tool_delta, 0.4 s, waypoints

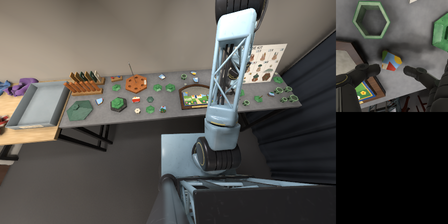R 458 763 568, 4 100 -3, 94 -5 -32, 50, tips 0 -37 159, 30 125 157, 0 36 161, -30 124 157. Base. Head -2 63. Camera 804, 0 89 45, 100 0 0

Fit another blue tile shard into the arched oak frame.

R501502502491508412500t500499500i500500500m500500500r500500500 E501500
